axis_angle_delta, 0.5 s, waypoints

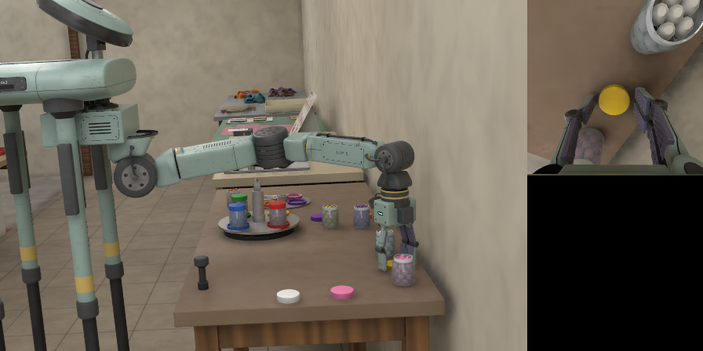R 860 -208 20, 0 0 -100, 87 49 0, 63. Base. Camera 599 -1694 539, -2 98 -20, 100 1 -5

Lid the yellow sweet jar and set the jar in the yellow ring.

gripper: 1.5
